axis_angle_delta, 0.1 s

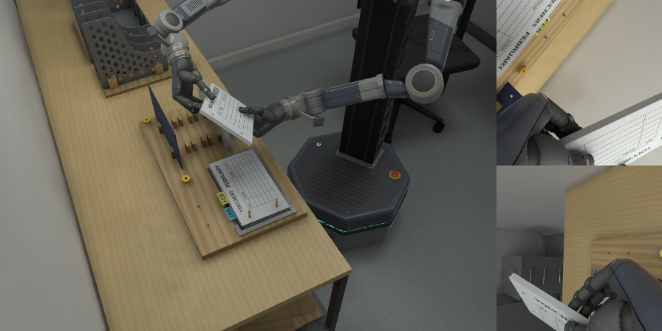R 665 -185 1074, 6 99 -10, 71 -12 -69, 8, tips 15 33 125, 21 57 126, 4 56 125, -13 54 121, -28 52 109. L 600 -135 999, 56 -48 68, -67 22 71, 4, tips 16 -36 125, 20 -55 126, 4 -53 126, -13 -52 121, -27 -50 109. Base. Camera 1349 390 1843, -54 -37 -75, -53 85 -3

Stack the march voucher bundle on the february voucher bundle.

right position: 0.0 -0.1 0.1; rotation: 0.60 -0.14 0.78 0.1; gripper: 1.4; thumb: 0.0 -0.2 0.0; index: 0.0 0.4 0.0; middle: 0.0 0.3 0.0; ring: 0.0 0.5 0.0; little: 0.0 0.5 0.0
left position: 0.0 0.0 0.0; gripper: 0.0; thumb: 0.1 -1.8 -0.6; index: 0.0 1.0 -0.4; middle: 0.0 0.6 -0.3; ring: 0.1 0.1 0.0; little: 0.0 0.0 0.0
base: 0.0 0.0 0.0
